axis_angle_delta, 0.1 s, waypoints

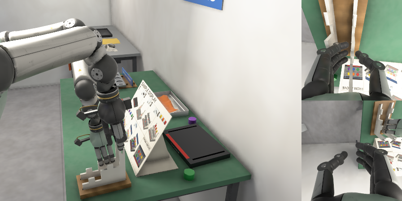R 482 -318 1146, 14 1 -99, -5 100 0, 21, tips 0 -20 145, 23 18 146, 0 19 146, -23 19 146. L 465 -80 917, 14 1 -99, -5 100 0, 17, tips 0 18 145, 23 -17 146, 0 -17 146, -23 -17 146. Base. Camera 367 -1024 1617, 26 87 -43, 96 -29 1

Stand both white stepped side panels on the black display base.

right position: 0.0 -0.1 0.0; gripper: 2.1; thumb: 0.0 0.0 0.0; index: 0.0 0.0 0.0; middle: 0.0 0.0 0.0; ring: 0.0 0.0 0.0
left position: 0.0 0.0 -1.0; rotation: -0.38 -0.22 0.90 0.5; gripper: 1.6; thumb: 0.0 0.0 -0.1; index: 0.0 0.1 0.0; middle: 0.0 0.0 0.0; ring: 0.0 0.1 0.0
base: 0.0 0.0 0.0
